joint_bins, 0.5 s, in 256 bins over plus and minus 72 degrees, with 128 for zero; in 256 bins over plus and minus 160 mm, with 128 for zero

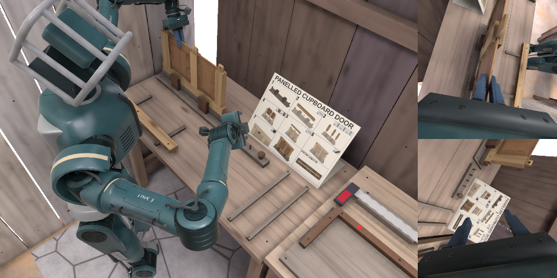R joints 104 37 -105 114 -111 29 -84, 487 23 346, 43 69 -58, -15 69 71, 73. L joints -3 110 -32 64 -26 81 -99, 325 616 286, 17 -46 -87, -82 -55 13, 9. Torso joints 487. Base. Camera 280 -733 1170, 9 65 -75, 99 -12 1

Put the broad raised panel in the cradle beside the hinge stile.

128 128 128 128 128 128 128 169 128 128 129 127 127 129 128 0 128 128 128 128
